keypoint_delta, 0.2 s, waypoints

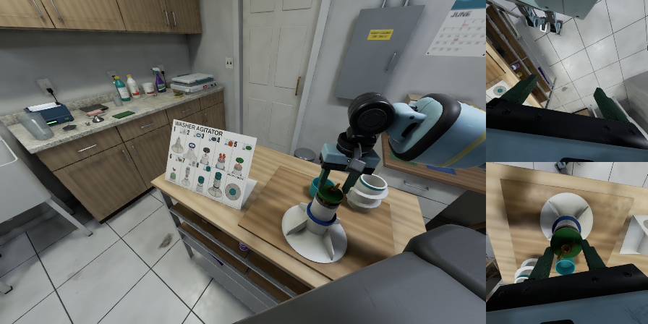R 251 327 318, 0 100 0, -98 0 21, 54. L -332 140 17, 0 100 0, -96 0 -30, 110. Base. Head -17 37. Camera 564, 0 60 80, 100 0 0

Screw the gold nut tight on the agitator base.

R500501499484499565516500437 L500499499500500501500501501 B500500500
